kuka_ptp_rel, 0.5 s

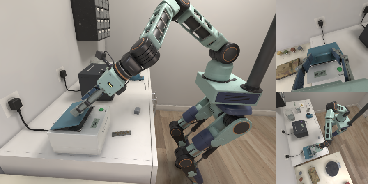R joints -8 54 52 88 77 -58 102, 659 369 157, 75 1 -66, 1 -100 -1, 80. Torso joints 315. Camera 452 778 422, 3 -89 -45, -100 -5 3

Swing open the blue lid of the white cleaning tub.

PTP_REL {A1 -0.13, A2 0.14, A3 -0.03, A4 -0.20, A5 0.10, A6 -0.07, A7 -0.13}
GRIP(64.6)
